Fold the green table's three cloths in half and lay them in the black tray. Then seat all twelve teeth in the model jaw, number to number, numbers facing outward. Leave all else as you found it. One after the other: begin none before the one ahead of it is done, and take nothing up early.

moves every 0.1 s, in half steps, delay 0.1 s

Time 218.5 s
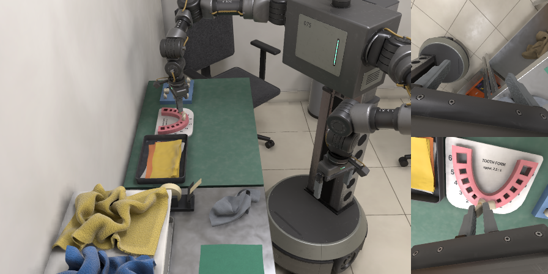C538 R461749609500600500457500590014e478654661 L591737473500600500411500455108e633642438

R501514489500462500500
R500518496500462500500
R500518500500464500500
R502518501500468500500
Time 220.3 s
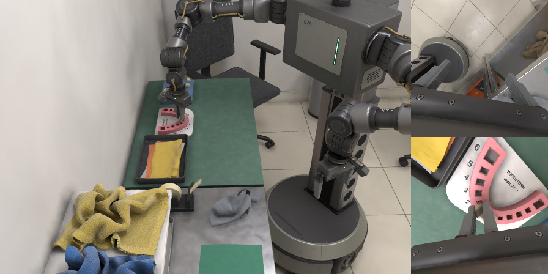C538 R461757607500600500422500563014e477657657 L591737473500600500411500455108e633642438

hold
R500502500
R500506500
R500508500
R500510500
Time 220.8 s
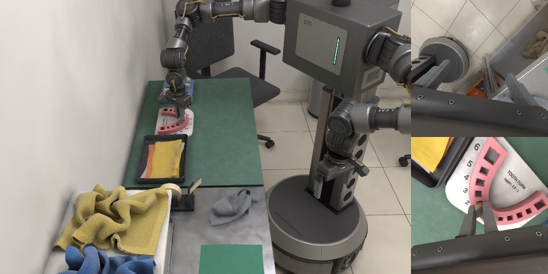C538 R461758607500600500422500563014e477658657 L591737473500600500411500455108e633642438

R500510500
R500508500
R500508500
R500510500
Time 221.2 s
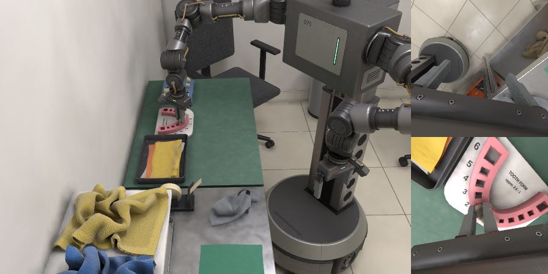C538 R461760607500600500422500563014e477659656 L591737473500600500411500455108e633642438

R500510500
R500510500
R500508500
R502508501
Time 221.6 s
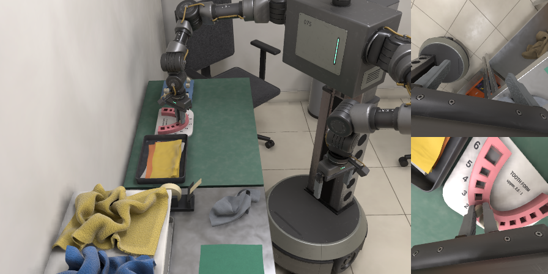C538 R461762607500600500422500563014e477660656 L591737473500600500411500455108e633642438

R500510500
R500500500
hold
hold
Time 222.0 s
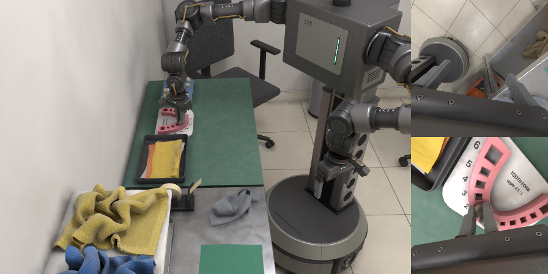C538 R461762607500600500422500563014e477660656 L591737473500600500411500455108e633642438

hold
hold
hold
R500500500500500500510
hold
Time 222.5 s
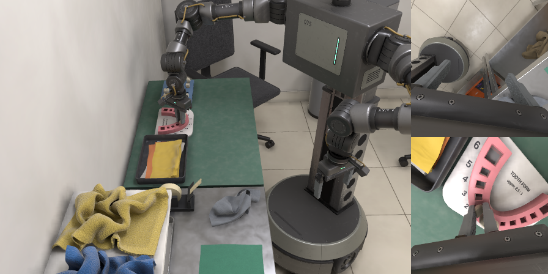C538 R461762607500600500422500563014e477660656 L591737473500600500411500455108e633642438

R500500500498500499500
R502494501
R502486501
R500474500
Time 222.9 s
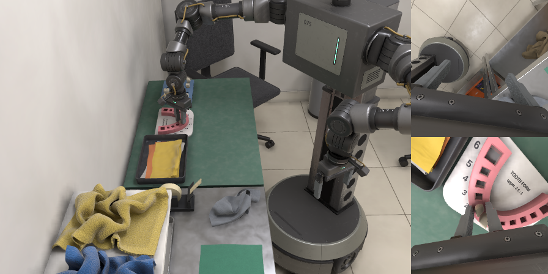C538 R461761607500600500422500563024e477659657 L591737473500600500411500455108e633642438

R500466500
R500462500
R500462500
R500474500
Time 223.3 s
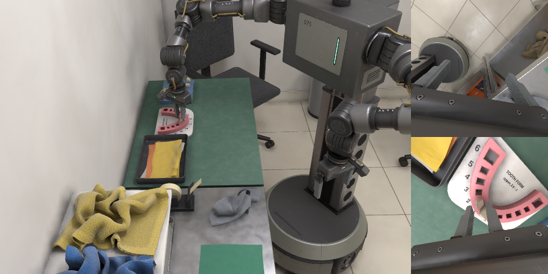C538 R461753607500600499422500563024e477655659 L591737473500600500411500455108e633642438

hold
hold
hold
R497500510500490500500
R491500523500482500500
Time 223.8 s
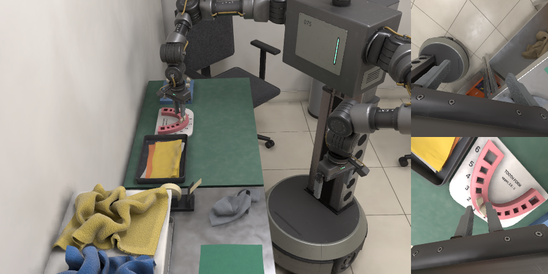C538 R461752607500600500422501562024e477655659 L591737473500600500411500455108e633642438

R485500541500480500500
R479500559500480500500
R472500577500480500500
R468500586500480500500
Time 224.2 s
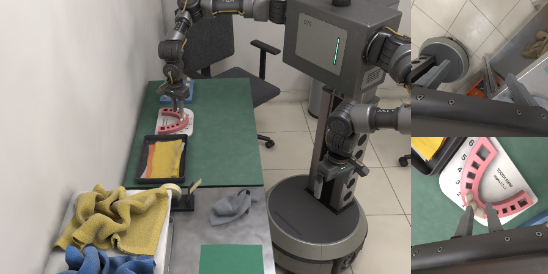C538 R457752617500600500413500550024e480654668 L591737473500600500411500455108e633642438

R464500594500480500500
R461500599500480500500e521488550
R461500599500480500500
R461500599500478500503
